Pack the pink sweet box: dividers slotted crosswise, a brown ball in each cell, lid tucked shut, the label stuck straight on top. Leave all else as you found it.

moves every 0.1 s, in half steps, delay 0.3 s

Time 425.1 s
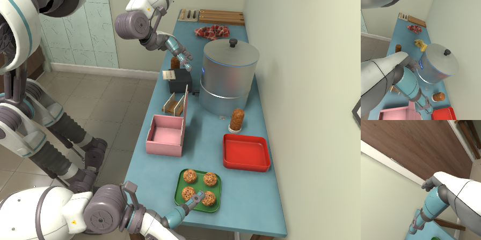C543 R526645317588519544540524411119t521486652i530630654m506630655e354649315 L512616457575563479496472404119t521513652i530370654m506370654e501522529

hold
B497500500
B489500499
B478499498
B466499497
B455499496
B447499495
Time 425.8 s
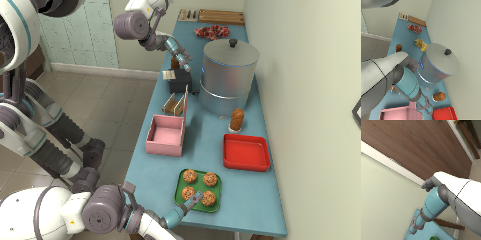C543 R523646317588519544539524411119t521486652i530630654m506630655e353649315 L511617457574563478496472404119t521513652i530370654m506370654e500522529

B441498495
B436498495
B433498495
B432498494
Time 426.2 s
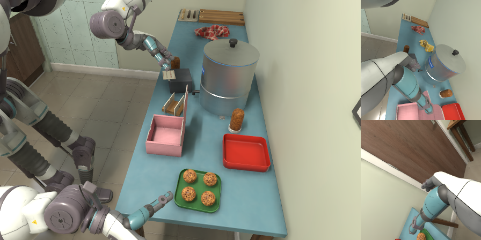C543 R498645316588519543538524411119t521486652i530630654m506630655e327649316 L487616456574563477495472404119t521513652i530370654m506370654e477522528

B433498494
B436499494
B441499495
B448499496
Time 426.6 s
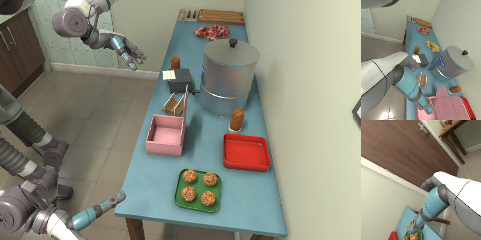C543 R466645315589519542537524410119t521486652i530630654m506630655e296649318 L458616455574563476493472404119t521513652i530370654m506370654e449522527

B457498496
B467499497
B477499498
B488500499
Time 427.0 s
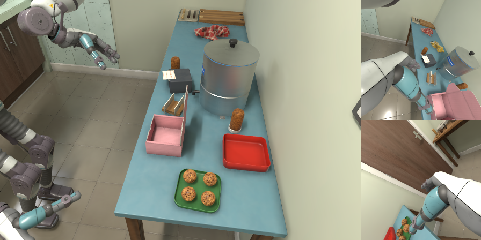C543 R442645314590519540536524410119t521486652i530630654m506630655e271649320 L435616454574563475492472404119t521513652i530370654m506370654e428522527

hold
hold
hold
hold
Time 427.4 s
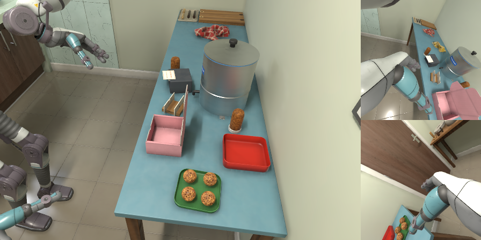C543 R435645314590519540535524410119t521486652i530630654m506630655e264649320 L428616454574563475491472404119t521513652i530370654m506370654e422522527

hold
hold
hold
hold
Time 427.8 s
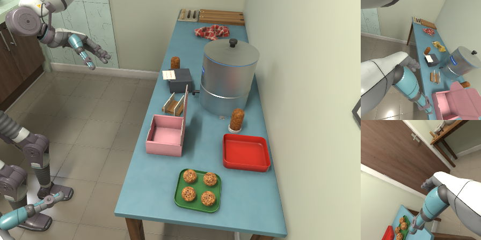C543 R436645314590519540535524410119t521486652i530630654m506630655e265649320 L430616454574563475491472404119t521513652i530370654m506370654e422522527

R506494507494494500500t500502501i500498501m500498500 L507500502493494498500t500498501i500502501m500502500
R510486514485488500500t500505501i500495501m500494500 L511500503484488496500t500495501i500505501m500506500
R516476521479482499500t500508501i500492501m500491500 L516500504478482493500t500492501i500508501m500509500
R521472528473478499500t500510501i500490500m500490500 L520502507473480492500t500490501i500510500m500510500
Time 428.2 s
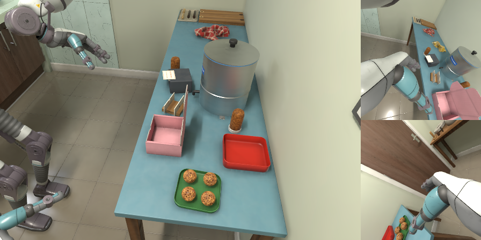C543 R436645314590519540536524410119t521486652i530630654m506630655e264649320 L429616454574563475492471405119t521513652i530370654m506370654e422522527

R524470529470476497500t500511500i500490500m500489500 L522502507471478493500t500489500i500510500m500511500
R524470529470476497500t500511500i500490500m500489500 L522502507469478491500t500489500i500510500m500511500
R524468529471476499500t500511500i500490500m500489500 L522500507469476491500t500489500i500510500m500511500
R522468531471476499500t500511500i500489500m500489500 L522500507471476491500t500489500i500511500m500511500
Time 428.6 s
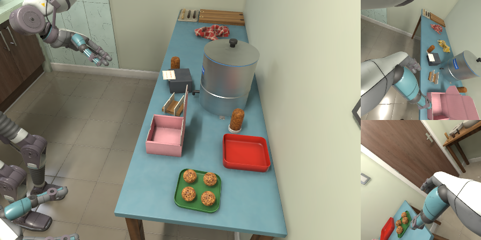C543 R440640320583527549550505413099t522498653i530617655m506618654e268639308 L434616456581553475504453412099t522502653i530383655m506382654e421527534

R522468531471476499500t500511500i500489500m500489500e538420430 L522500505471478491500t500489500i500511500m500511500
R524470531471474499500t500510500i500489500m500489500 L522502505469478493500t500490500i500511500m500511500
R524468531470474497500t500510500i500489500m500489500 L522500507469478493500t500490500i500511500m500511500
R522468531470476497500t500509500i500495500m500495500 L522502507471476493500t500491500i500511500m500511500
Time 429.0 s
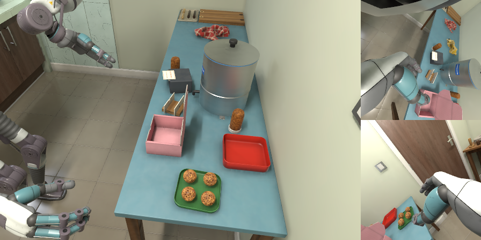C543 R443634327575536555562489423076t522510653i530606655m506606654e273629297 L438616457587544479514436424076t522490653i530394655m506394654e420532540

R523468533471476499500t500502500i500495500m500495500 L522500505471476493500t500491500i500511500m500512500
R525466533471476499500t500502500m500497500 L524498504471476493500t500491500i500511500m500512500
R525468533471474499500m500499500 L524500504471476493500t500490500i500511500m500511500
R523470533471476499500t500509499i500494499m500497499 L524500504471478493500t500490500i500506500m500505500
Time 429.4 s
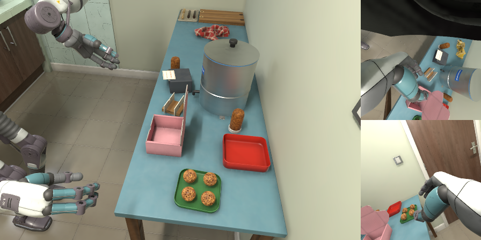C543 R449628335564550559576471442053t522522653i530595655m506595654e285608282 L444615458593534487522419446047t522477653i530410655m506410655e418539548

R520470528475478498500t500502500i500499500m500499500e547432476 L520500505474480494500t500491500i500505500m500505500
R517474525477480500500t500504500i500497500m500498500e539450484 L517500504476482496500t500494498i500507498m500504499
R516476523479482499500t500498500i500503500m500501500e538456488 L515500502479482497500t499500500i500502500m500502500
R516476523479484499500e537464493 L517498502481484497500t500499500
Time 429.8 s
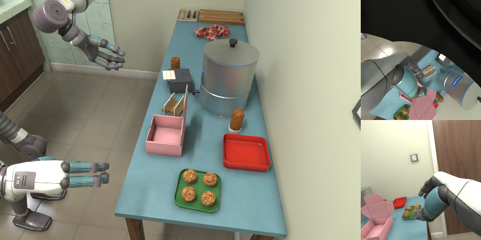C543 R453623341555561557583461461045t522525653i530590654m506592654e295593275 L449615460596528496525410465028t522467654i530419655m506419655e417543551

R516480523481484499500t500498500m500501500e534474495 L517500502481484497500t500494499i500503499m500502499
R516478523481482499500e534480497 L517498502480484495500t500501500i500499500m499500500
R517476525477482500500e535488499 L517500504478482495500t499500500m500499500
R518474530475480498500e540498502 L520500505476480496500t500502501m500499501
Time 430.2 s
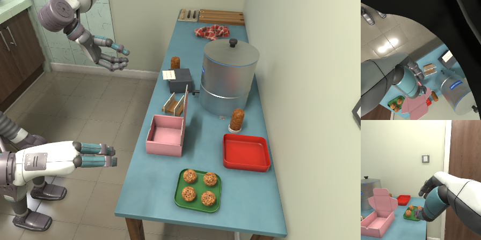C543 R456618346548570553587455480047t521524653i530592654m506593654e305583272 L453615461596526506526405486020t522463653i530423654m506422654e415547555

R521470534473478499500e545504505 L524496504474478496500
R522470536471476499500 L524498504472476497500t500499500
R522468538471474499500 L525498502472476495500
R522472538471474499500 L526500504472476495500
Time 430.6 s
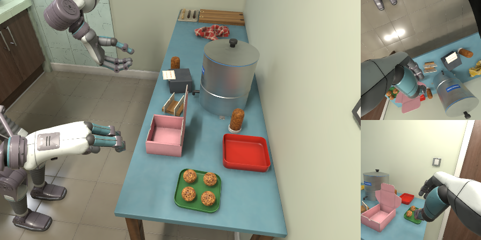C543 R460613352542578546588453501048t521524653i530592654m506593654e313582273 L457615462596525516524403506021t521463653i530422654m506422655e414551558

R522470536470476497500 L526498504470474495500e492512517
R522470536470476497500 L524496506470474497500
R522470536471476499500 L526496504472476497500
R521472534473478499500 L526496504472476497500
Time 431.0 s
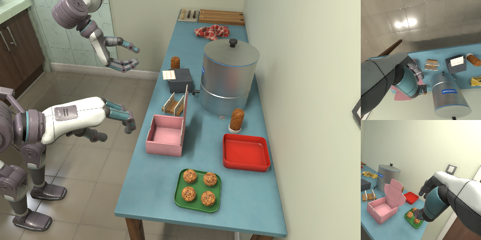C543 R464607359535587535585455528048t521524653i530592654m506593654e325584275 L462615463592526529517406531021t521462653i530422654m506422655e412554561

R517478525479484499500 L526498506472476497500
R508486516487490499500 L526496506470476495500
R504494507494494500500 L526496506470476495500
R500498502 L526496504472474497500
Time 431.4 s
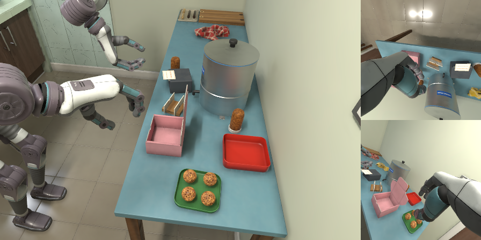C543 R468601365531592523578461549048t521524653i530592654m506593654e338586279 L468614465586532540507415552021t521462653i530422654m506422655e411558563

L526496504472474497500
L526496506472476497500
L529496507470476497500
L529496507470476497500e491510513
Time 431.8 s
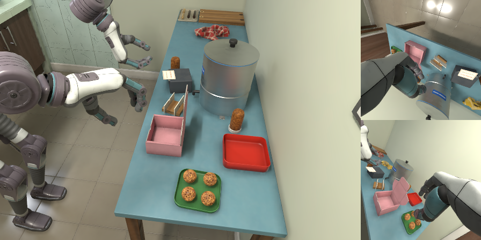C543 R469600366531593521577463552048t521524653i530592654m506593654e340586280 L472613466579538548495426567021t521462653i530422654m506422655e410561565

L527496508470476497500e492508508
L526494506472476497500
L526494506472476497500
L529496507470476497500
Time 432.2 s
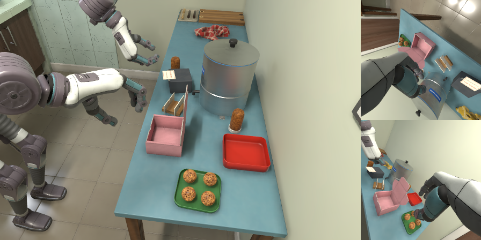C543 R469600366531593521577463552048t521524653i530592654m506593654e340586280 L478613468569549553478445580021t521462653i530422654m506422655e408565567

L529496509470476497500
L527496510470476497500
L527496510470476497500
L527496510470476497500
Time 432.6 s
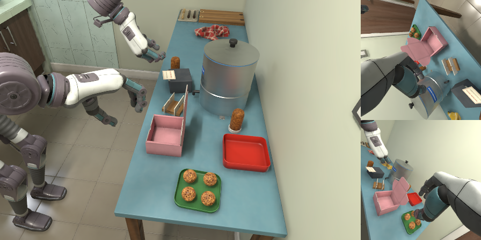C543 R469600366531593521577463552048t521524653i530592654m506593654e340586280 L483612469562558553464461585021t521462653i530422654m506422655e407567568

L527496510470476497500
L529494507470476497500e493510506
L529496509470476497500
L529494509470476497500
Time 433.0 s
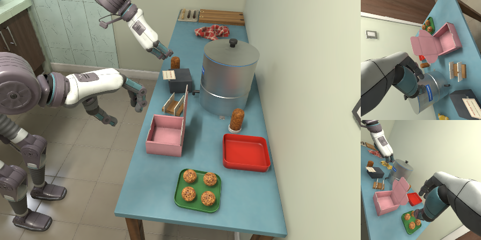C543 R469600366531593521577463552048t521524653i530592654m506593654e340586280 L489612471553569550448480583021t521462653i530422654m506422655e405571570

L525498510470478497500
L528496512470478497500
L528496512470476497500
L528496512470476497500
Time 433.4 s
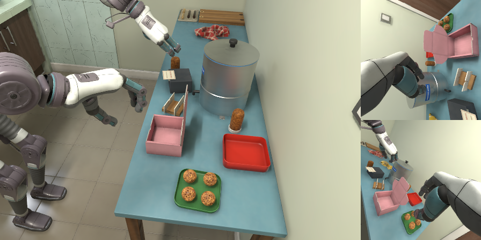C543 R469600366531593521577463552048t521524653i530592654m506593654e340586280 L495611472545578542433498574021t521462653i530422654m506422655e403574571

L528496512470476497500
L525498510472478497500e493514506
L520498507479482497500e497506503
L514500507485488498500e496510501
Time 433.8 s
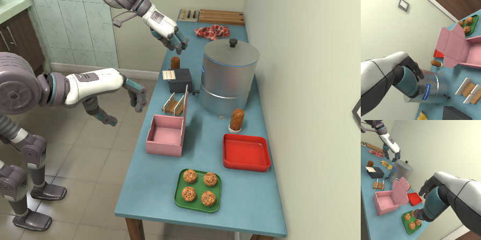C543 R469600366531593521577463552048t521524653i530592654m506593654e340586280 L500611474540586532421514560021t521462653i530422655m506422655e402578572

Le496506501
L500502500498498499500
hold
hold
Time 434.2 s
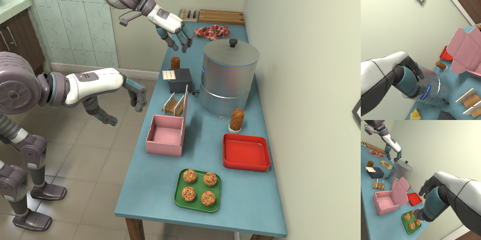C543 R469600366531593521577463552048t521524653i530592654m506593654e340586280 L504611475538590523415523547020t521462653i530422655m506422655e401581573

hold
R500508500e502512501 L500508500e501520498
R500522500e503534503 L500522500500500502500e500552494
R500538500500500502500e505554505 L500540500e502578491
R502542500e507564504 L502544501e502588491
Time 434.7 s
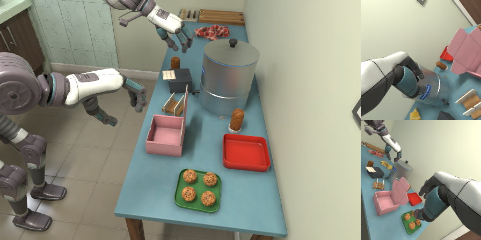C543 R469600366531593521577463552048t521524653i530592654m506593654e340586280 L504611475538590523415524547021t521462653i530422655m506422655e400581573

R500550500e507570504 L500552500e502594491
R500554500e505572503 L500554500e501596489
R500548500e505566503 L500548500e501586489
R500542500e505560503 L500542500e502574491
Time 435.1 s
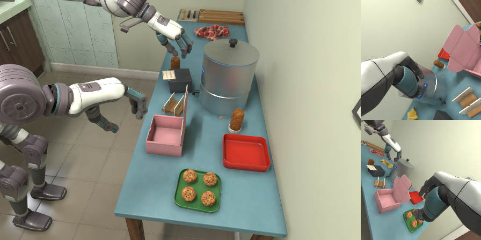C543 R469609366530593521577463551048t521524653i530592654m506593654e341600281 L504620475537590523415523547020t521462653i530422654m506422655e401601571

R500538500e505554503 L500538500e502566491
R500542500e505552503 L500540500e502566491
R500540500e505550503 L500538500e502562491
R500536500e504548501 L502536500e502558493
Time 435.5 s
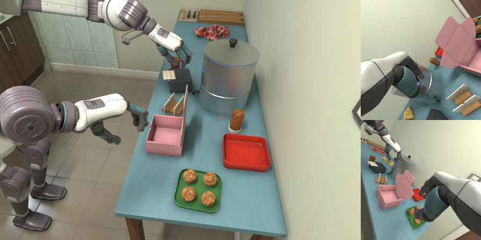C543 R469619366530593521577463552048t521524653i530592654m506593654e342613281 L504630475537590523415523547020t521462653i530422655m506422655e401617569

R500536500e504548501 L502538500e502558493
R500540500e505552503 L500540500e502562491
R500540500e503552503 L500542500e500564492
R500542500e502550501 L500540500e500562492
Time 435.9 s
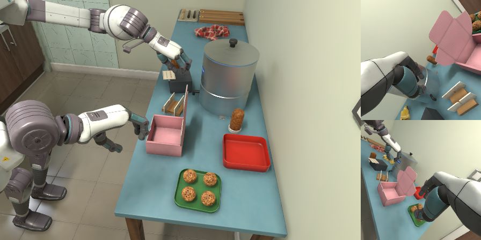C543 R469627366530593521577463552048t521524653i530592654m506593654e342621282 L504637475537590523415523547020t521462653i530422655m506422655e401627568

R500542500e502550501 L500540500e500562492
R500542500e503550503 L500542500e499564490
R500538500e505548503 L502538500e501560489
R500538502e505548503 L500540500e501562489
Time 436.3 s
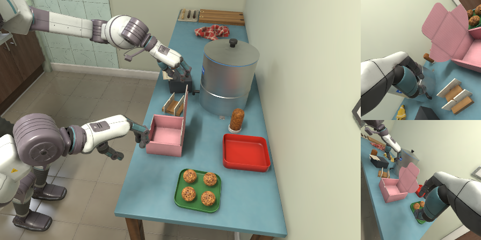C543 R469636366530593521577463552048t521524653i530592654m506593654e343632282 L504646475537590523415523547020t521462653i530422655m506422655e401640566

R500540502e505550503 L500538500e501566487
R500536500e505550503 L500534500500500498500e502566485
R500522500e507546502 L500522500e504558484
R500510500500500498500e505532503 L500512500e504544484
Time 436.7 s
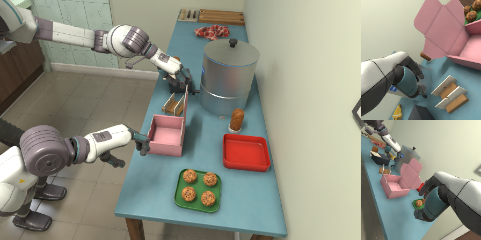C543 R469644366531593521577463551048t521524653i530592654m506593654e343643282 L504654475537590523415523547020t521462653i530422655m506422655e401654564

Re503514503 L500502500e501524487
hold
hold
hold
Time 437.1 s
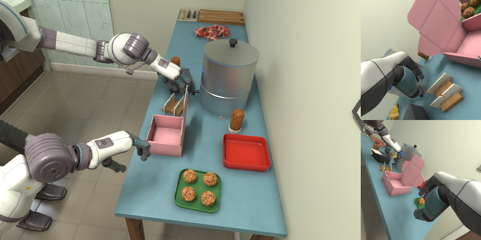C543 R469649366531593521577462552048t521524653i530592654m506593654e345652283 L504660475538590522415524547020t521462653i530422655m506422655e402666561

hold
L507520504504496507500
L513538509508492515500
L515550509508492516500
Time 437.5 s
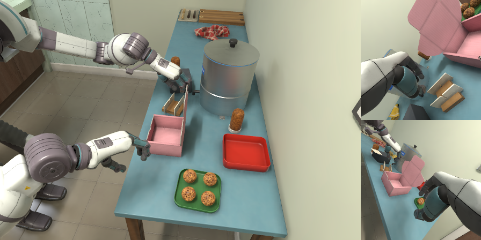C543 R469649366531593521577462552048t521524653i530592654m506593654e345652283 L504659475538590523415524547020t521462653i530422655m506422655e402667560

L512552507506492515500
L508546506505494511500
L503538503
L500534502
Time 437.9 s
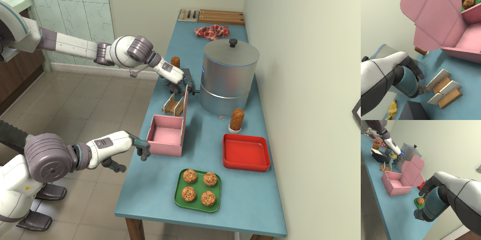C543 R469649366531593521577462552048t521524653i530592654m506593654e345652283 L506666477530591528412515544020t521462653i530422655m506422655e404667557

L500532500500500500500
L500520500
hold
hold
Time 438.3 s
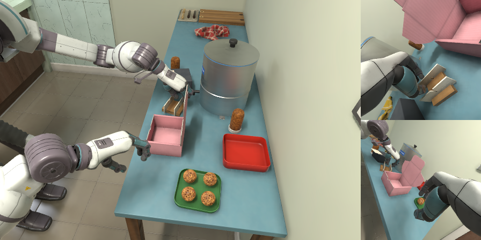C543 R469649366531593521577462552048t521524653i530592654m506593654e345652283 L507675478524592531410510542020t521462653i530422655m506422655e403669556

Lt500499500i500501500m500502500
Lt500496500i500505500m500506500
hold
Lt500496500i500505500m500506500
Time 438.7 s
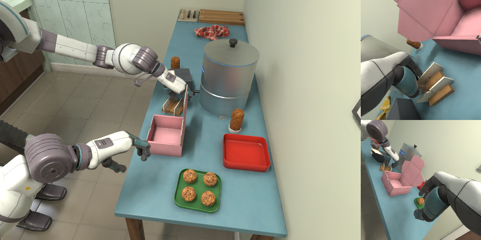C543 R469649366531593521577462552048t521524653i530592654m506593654e345652283 L507677478524592531410510542020t521462653i530422655m506422655e402670556

Lt500496500i500505500m500506500
Lt500496500i500505500m500506500
Lt500496500i500505500m500506500
Lt500496500i500506500
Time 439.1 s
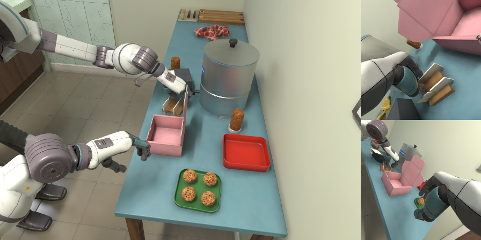C543 R469649366531593521577462552048t521524653i530592654m506593654e345652283 L507677478524592531410510542011t521459653i530426655m506428655e402670556

Lt500496500i500505500
Lt500499499i500501499m500502499
Lt500496498i500503498m500503498
Lt501492497i500505497m500504498
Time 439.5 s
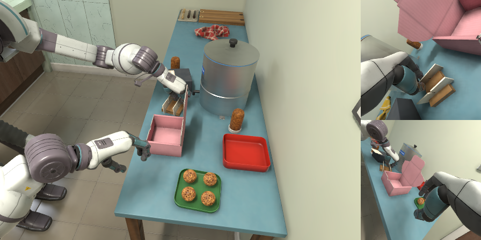C543 R469649366531593521577462552048t521524653i530592654m506593654e345652283 L507677478524592531410510542001t522454653i530432655m506434655e402670556

Lt501491497
L500496500
L500480500
L500460500
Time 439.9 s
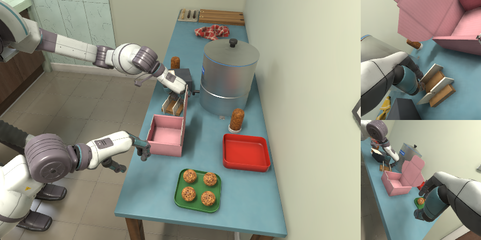C543 R469649366531593521577462552048t521524653i530592654m506593654e345652283 L507677478524592531410510542000t522454653i530433654m506435654e402670556

L500438498500504500500
L498428499500510500500e522464505
L496450499500520500500
L494480500500530500500
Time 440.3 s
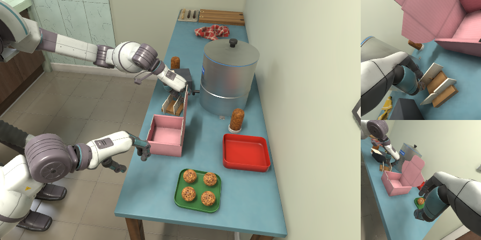C543 R469649366531593521577462552048t521524653i530592654m506593654e345652283 L507673478524592531410510542000t522453652i530433654m505435655e404669555

L491498498500536500500
L491500498500538500500
L491502498500538500500
L493500498500538500500
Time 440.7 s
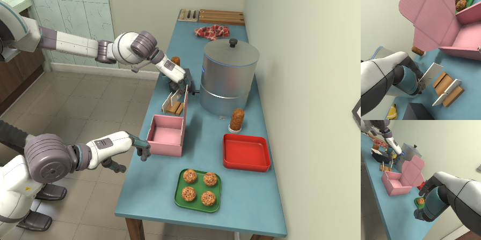C543 R469649366531593521577462552048t521524653i530592654m506593654e345652283 L506663477529592527417510554000t522453652i530433654m505435655e405663558

L493500498500538500500
L493500498500538500500
L494502500500538502500
L494500500500538502500
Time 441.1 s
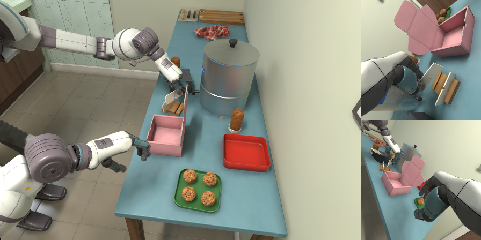C543 R469649366531593521577462552048t521524653i530592654m506593654e345652283 L504663476535592519435509575000t522453652i530433654m505435655e402661564

L493500498500538500500
L493502498500536500500
L494502500500536500500
L496500499500538502500
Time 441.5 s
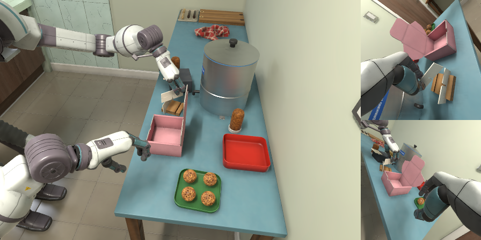C543 R469649366531593521577462552048t521524653i530592654m506593654e345652283 L503662476540591508462509592000t522453652i530433654m505435655e400659568

L496500499500538502500
L495500497500538500500
L495500497500536500500
L495500497500536502500
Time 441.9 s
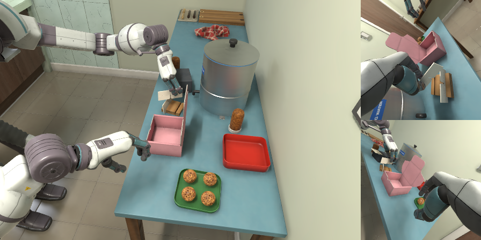C543 R469649366531593521577462552048t521524653i530592654m506593654e345652283 L501663475541591498485508599000t522453652i530433654m505435655e401658568

L495500497502538501500
L495500497502538500500
L495500497500534500500
L495500497500528502500
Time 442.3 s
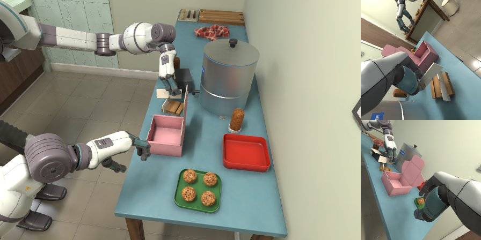C543 R469649366531593521577462552048t521524653i530592654m506593654e345652283 L500663474539591487513509599000t522453652i530433654m505435655e403657566

L498500499502520501500
L500500500502512501500
L500500500
hold
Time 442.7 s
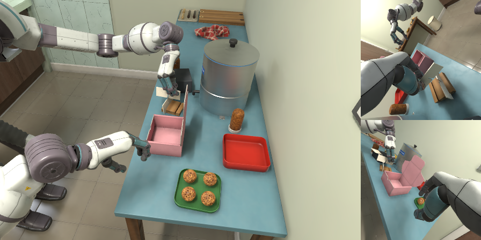C543 R469649366531593521577462552048t521524653i530592654m506593654e345652283 L499663473534591478537508592000t522453652i530433654m505435655e407656562

L500500500500500500500
hold
L500502500
L497510505505502497500e496494509
L496518509509504494500
L498520507507502494500
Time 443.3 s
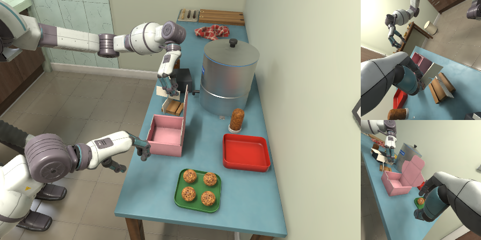C543 R469649366531593521577462552048t521524653i530592654m506593654e345652283 L499662473533592477542508590000t522453652i530433654m505435655e409656560

L499522502503502497500
L500522500
L502522500
L502522500
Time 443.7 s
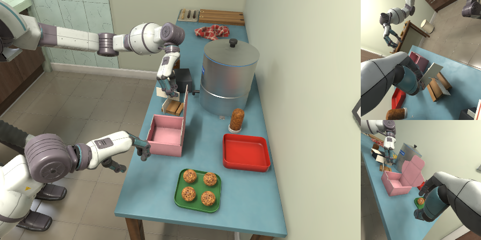C543 R469649366531593521577462552048t521524653i530592654m506593654e345652283 L498666474536591480544502590000t522453652i530433654m505435655e408656562

L502522500
L502522500
L500522500
L500514500
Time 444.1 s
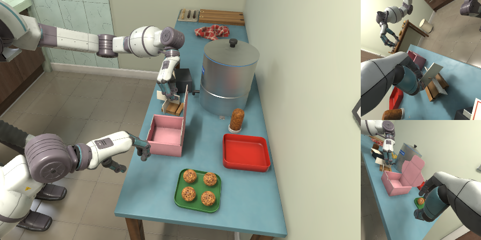C543 R469649366531593521577462552048t521524653i530592654m506593654e345652283 L499670474536591480545502590000t522453652i530433654m505435655e407657562

Lt500493498m501504498
hold
hold
hold
